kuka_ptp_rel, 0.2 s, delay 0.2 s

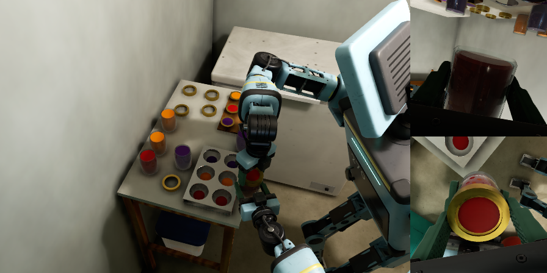R joints 127 21 -86 98 103 -96 -40, 462 -52 255, 1 0 -100, -88 -48 -1, 70. L joints 109 36 -103 109 2 12 77, 463 -58 195, 7 -98 -19, 100 7 0, 67. Torso joints 431. Base. Camera 686 484 1054, -10 -66 -74, -99 14 1

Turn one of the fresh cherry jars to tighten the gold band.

R: PTP_REL {A1 2.48, A2 0.03, A3 -2.55, A4 0.17, A5 1.65, A6 1.97, A7 22.31}
R: GRIP(57.7)
L: PTP_REL {A1 0.42, A2 0.06, A3 -0.05, A4 0.24, A5 0.05, A6 -0.14, A7 0.15}
L: GRIP(63.0)
SET_torso({t1 -1.4})
